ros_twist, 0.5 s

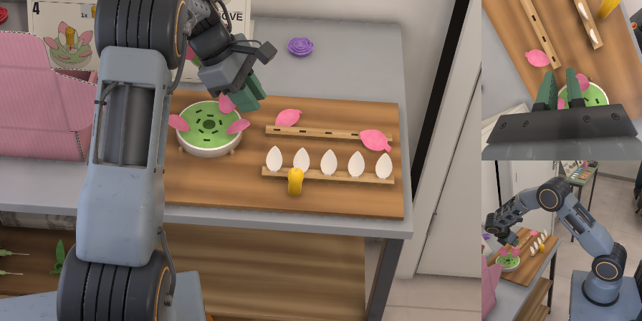R 492 -239 103, -29 -46 -84, -85 52 1, 17. Camera -421 -69 1069, 63 -10 -77, -17 -99 0

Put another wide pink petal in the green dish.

twist: {linear: {x: 0.031, y: -0.106, z: 0.006}, angular: {x: 0.66, y: -0.69, z: -0.81}}
gripper: {position: 0.009}
